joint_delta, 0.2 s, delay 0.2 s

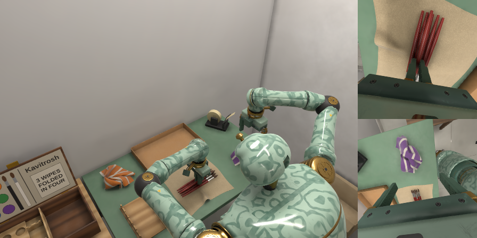R joints 136 62 -101 120 152 -120 9, 438 -277 200, 0 1 -100, -100 0 0, 110. L joints 106 9 -99 92 120 -97 23, 490 -17 25, 0 -1 -100, 100 2 0, 9. Torso joints 200. Base. Camera -163 510 1087, 64 -43 -64, -58 -81 -4

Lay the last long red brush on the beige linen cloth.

L500500500500499501500515 B500500500
